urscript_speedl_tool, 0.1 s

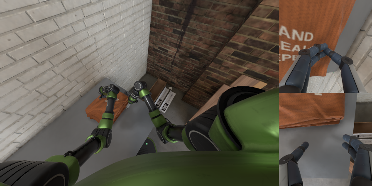R -77 752 359, -21 97 13, 52 0 85, 90, tips 0 -54 146, 12 53 147, -12 53 147. L -354 785 458, -39 91 13, -86 -41 30, 0, tips 0 3 144, 12 -3 146, -12 -3 146. Base. Head -15 58. Camera 879, 0 85 53, 100 0 0

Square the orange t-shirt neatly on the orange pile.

speedl(in_tool([0.000, 0.000, 0.000, 0.00, 0.00, 0.00]), a=5) # right
rq_move(72) # right
set_thumb([0.000, 0.000, 0.000]) # right
set_index([0.000, 0.000, 0.000]) # right
set_middle([0.000, 0.000, 0.000]) # right
speedl(in_tool([0.059, 0.035, 0.011, 0.01, 0.01, -0.03]), a=5) # left
rq_move(255) # left
set_thumb([0.000, 0.000, 0.000]) # left
set_index([0.000, 0.000, 0.000]) # left
set_middle([0.000, 0.000, 0.000]) # left
set_base([0.000, 0.000, 0.00])
set_head([0.00, 0.00])
